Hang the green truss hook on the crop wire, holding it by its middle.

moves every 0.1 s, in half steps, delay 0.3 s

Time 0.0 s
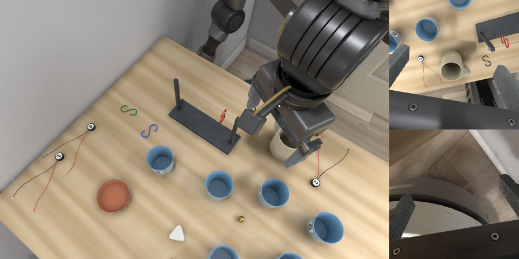C565 R498796429500600500459500591110e535678455 L533604299500600500459500591110e594516287

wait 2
L501498496500498503500
L505496489502496504500
L512494481500494506500e531502493
L518492473502492507500e544504494
L522492468503488511500e555508491
L524492462505486515500e567516486
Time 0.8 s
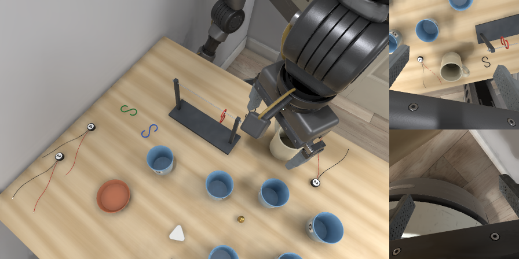C565 R498797429500600500459500591110e535678455 L534603298498600501458499591110e596517286

L530492459506486517500e576520486
L531496458508484518500e582530483
L533500459509484520500e586540482
L531508464511484521500e588550479
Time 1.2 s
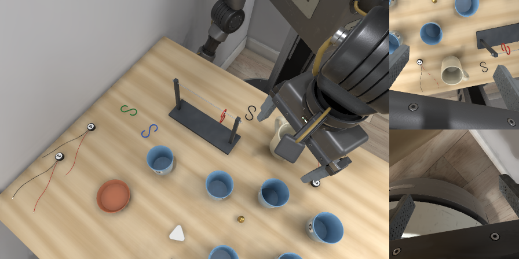C565 R498797429500600500459500591110e535678455 L538602291489599503451492587110e607518284

L530514468512486522500e587562477
L525520474515488525500e583572476
L516526482518490525500e576582475
L507532493519492526500e566590474
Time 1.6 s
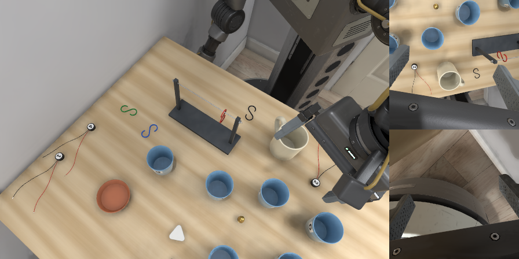C565 R498797429500600500459500591110e535679455 L545602283475596508444479580110e624526280

L494536503519496526500e551600471
L482538513519500526500
L472538524521504525500
L460536537521508525500e503608467
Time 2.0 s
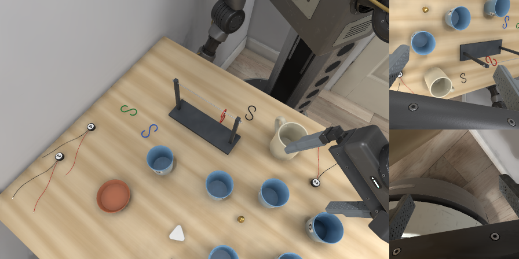C565 R498796429500600500459500591110e535678455 L548608280457589518445459572110e640543275

L451530547519512523500e486606465
L441524557518514522500e468600464
L437516564515518522500e454588468
L434510573512520519500
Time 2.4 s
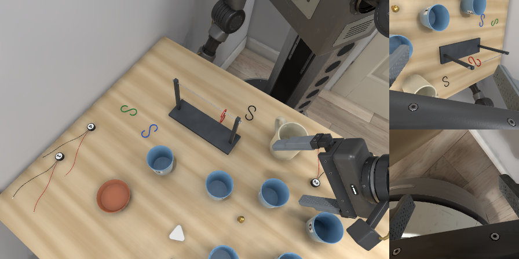C565 R498796429500600500459500591110e535679455 L541615285443576531456440567110e645564269

L437504576508522518500
L440500578506522517500e431548477
Re500500500 L446494578505524515500e429532480
L450490577503524514500e424522481
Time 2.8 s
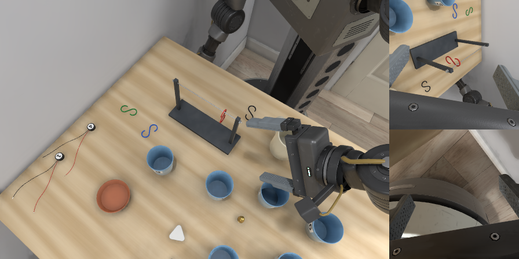C565 R498796429500600500459500591110e535678455 L529618299438564546474428565110e636582262

L459490574500522511500e429512485
L465490569499520510500e433506489
L471490560496518507500e438500494
L478492550496516507500e446494493
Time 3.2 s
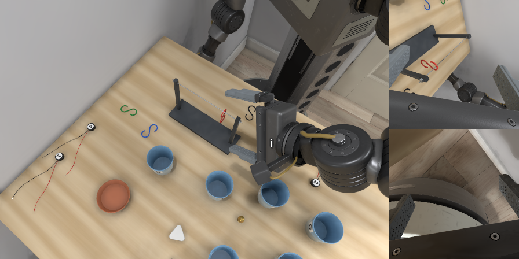C565 R498797429500600500459500591110e535678455 L518617314441556558492425565110e621590258

L482492543496514504500e453488497
L488494536496512504500e463490498
L491496527497508503500e473492499
L495498517499506501500
